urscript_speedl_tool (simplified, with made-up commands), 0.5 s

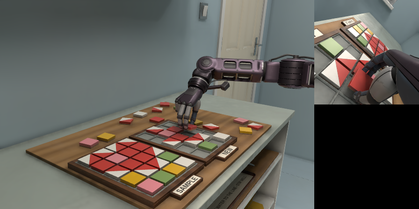R 106 303 852, -9 99 -12, -57 -15 -81, 35, tips 12 14 105, 20 62 105, 5 62 105, -8 35 47, -19 35 42. Base. Camera 360, 1 27 96, 100 -4 0

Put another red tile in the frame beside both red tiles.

speedl(in_tool([-0.002, -0.007, 0.026, 0.01, 0.00, 0.02]), a=5)
rq_move(189)
set_thumb([-0.003, -0.012, 0.002])
set_index([0.000, 0.006, 0.001])
set_middle([0.001, 0.006, 0.001])
set_ring([0.000, 0.003, -0.001])
set_little([0.000, 0.000, 0.000])
set_base([0.000, 0.000, 0.000])
